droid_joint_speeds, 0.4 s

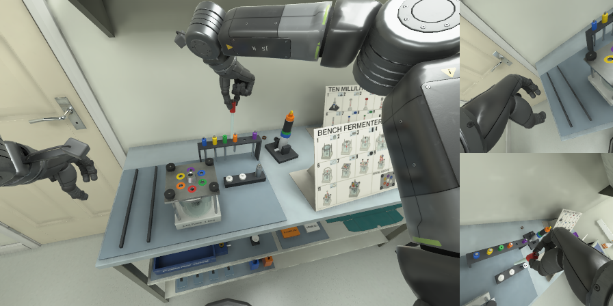R joints 123 16 -113 76 -94 95 -77, 573 -137 1144, 0 -1 -100, 64 -77 1, 4, tips 15 33 124, 16 60 125, 7 45 63, -10 43 56, -22 41 51. L joints 132 65 -122 131 69 -70 74, 415 254 1056, 0 0 -100, -100 -8 0, 40, tips 15 -19 124, 24 -74 126, 6 -74 125, -10 -40 66, -21 -39 59. Torso joints 309. Base. Head -13 41. Camera 88 -17 1406, 71 -16 -68, -22 -98 1

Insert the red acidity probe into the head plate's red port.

[0.13, -0.18, 0.17, 0.42, 0.23, 0.22, 0.55, 1.00, 0.000, 0.000, 0.000, 0.000, 0.000, 0.000, 0.000, 0.000, 0.000, 0.000, 0.000, 0.000, 0.000, 0.000, 0.000, 0.00, 0.00, 0.00, 0.00, 0.00, 0.00, 0.00, 0.59, 0.000, 0.000, 0.000, 0.000, 0.000, 0.000, 0.000, 0.000, 0.000, 0.000, 0.000, 0.000, 0.000, 0.000, 0.000, -0.001, 0.000, 0.000, 0.000, 0.00, 0.00]
